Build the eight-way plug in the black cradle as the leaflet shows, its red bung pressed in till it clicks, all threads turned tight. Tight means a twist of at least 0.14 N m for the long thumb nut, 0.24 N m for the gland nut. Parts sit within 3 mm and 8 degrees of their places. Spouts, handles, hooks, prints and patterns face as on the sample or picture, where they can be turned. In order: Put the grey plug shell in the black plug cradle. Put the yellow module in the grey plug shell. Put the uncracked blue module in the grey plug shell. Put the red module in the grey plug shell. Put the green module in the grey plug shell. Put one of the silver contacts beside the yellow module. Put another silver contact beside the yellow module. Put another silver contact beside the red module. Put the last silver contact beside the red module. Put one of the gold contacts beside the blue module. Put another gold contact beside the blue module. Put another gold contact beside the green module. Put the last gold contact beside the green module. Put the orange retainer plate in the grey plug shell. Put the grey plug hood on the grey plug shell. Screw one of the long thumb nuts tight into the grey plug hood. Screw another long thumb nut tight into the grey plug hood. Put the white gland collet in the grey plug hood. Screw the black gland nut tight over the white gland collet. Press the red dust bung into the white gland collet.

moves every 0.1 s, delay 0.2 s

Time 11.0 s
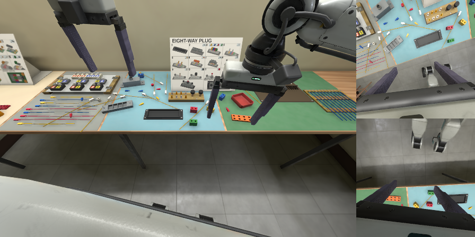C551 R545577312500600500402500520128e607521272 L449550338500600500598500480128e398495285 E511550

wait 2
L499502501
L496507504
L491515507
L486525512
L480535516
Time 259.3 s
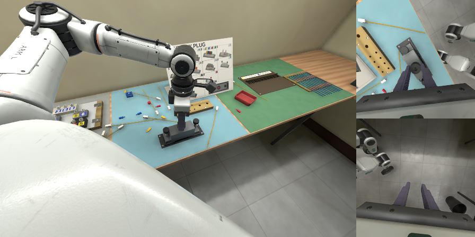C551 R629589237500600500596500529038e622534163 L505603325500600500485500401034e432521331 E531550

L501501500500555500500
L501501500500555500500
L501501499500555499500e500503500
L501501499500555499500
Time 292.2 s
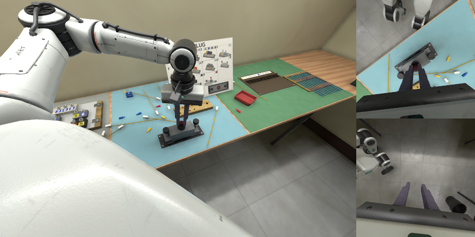C551 R629589237500600500596500529038e622534163 L505600325500600500400500510016e431522331 E531550

L500498500500500500513
hold
hold
hold
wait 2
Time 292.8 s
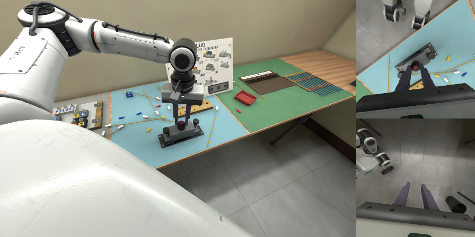C550 R629589237500600500596500529038e622534163 L505599325500600500400500510029e431522331 E531550

L500500500
L500498500
L498490500
L495479500
L484472500
L469471502
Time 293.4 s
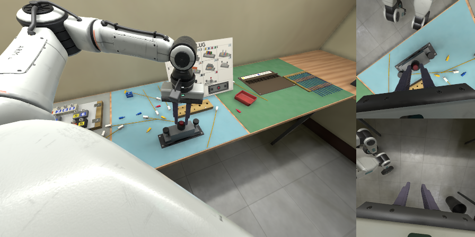C551 R629589237500600500596500529038e622534163 L505597325500600500400500510029e430521331 E531550

L457476502e456496483
L450482502
L452487502
L459490502
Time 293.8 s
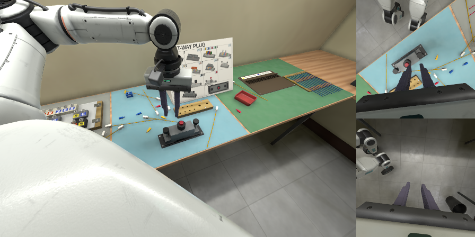C551 R629589237500600500596500529038e622534163 L493586326500600501400500510029e417519326 E531550

L471493502
L485497501
L495499501
hold
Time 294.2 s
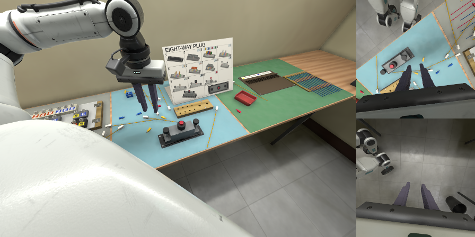C551 R629589237500600500596500529038e622534163 L475581326501600500400501510029e401523317 E531550

L500500500
hold
hold
hold
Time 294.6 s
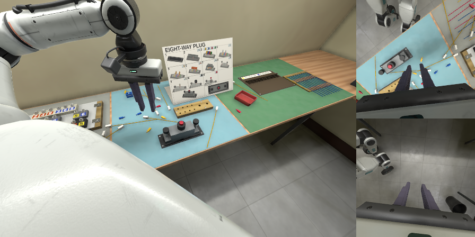C551 R629589237500600500596500529038e622534163 L474580327500600500400500510029e400523316 E531550

hold
hold
hold
hold
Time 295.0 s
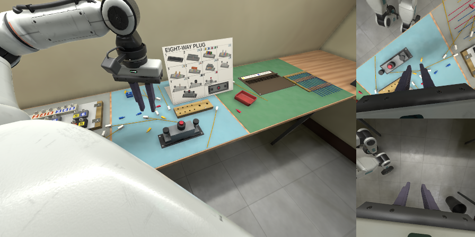C551 R629589237500600500596500529038e622534163 L474581327500600500400500510029e400523317 E531550

hold
hold
hold
hold
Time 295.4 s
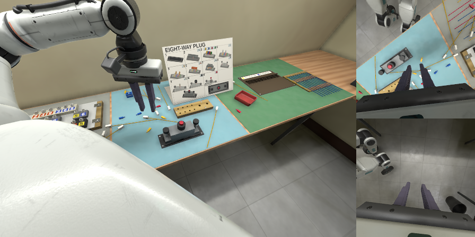C551 R629589237500600500596500529038e622534163 L474581327500600500400500510029e400523317 E531550

done
